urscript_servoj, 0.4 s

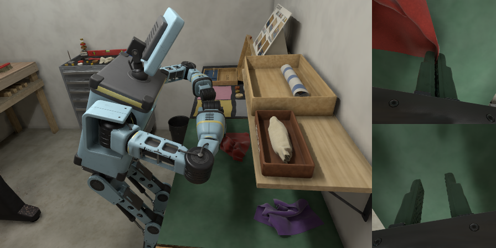R joints 102 19 -78 111 78 -98 2, 418 -21 124, 2 6 -100, 100 -7 2, 29. L joints 99 62 -90 130 74 -84 -25, 376 263 53, 0 1 -100, -100 6 0, 2. Torso joints 406. Base. Camera 463 -976 833, -15 84 -52, 99 13 -8
servoj([1.7733, 0.3388, -1.3686, 1.9329, 1.3548, -1.7032, 0.0424]) # right
rq_move(187) # right
servoj([1.7325, 1.0886, -1.5656, 2.2627, 1.2907, -1.4661, -0.4398]) # left
rq_move(250) # left
set_torso([0.406])
set_base([0.000, 0.000, 0.0000])

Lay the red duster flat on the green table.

servoj([1.7895, 0.1853, -1.4208, 1.7313, 1.3417, -1.6790, -0.2772]) # right
servoj([1.7324, 1.0889, -1.5655, 2.2625, 1.2918, -1.4659, -0.4404]) # left
rq_move(254) # left
